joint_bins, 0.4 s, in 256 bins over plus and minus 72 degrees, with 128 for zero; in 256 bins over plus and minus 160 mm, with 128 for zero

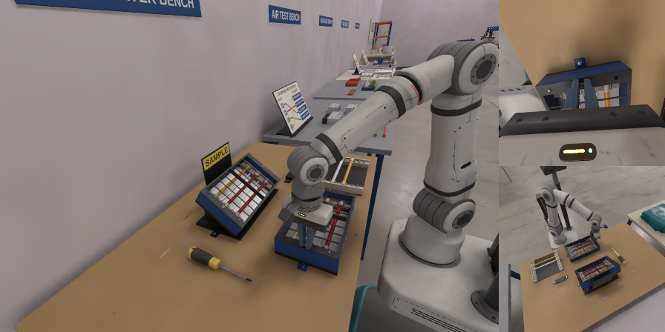R joints -48 9 112 0 59 140, 347 326 71, -1 0 -100, 100 -2 -1, 8. Torso joints 345. Base. Camera 186 752 532, 53 -71 -46, -82 -56 -8

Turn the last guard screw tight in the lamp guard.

128 128 128 128 128 172 0 128 128 128 128
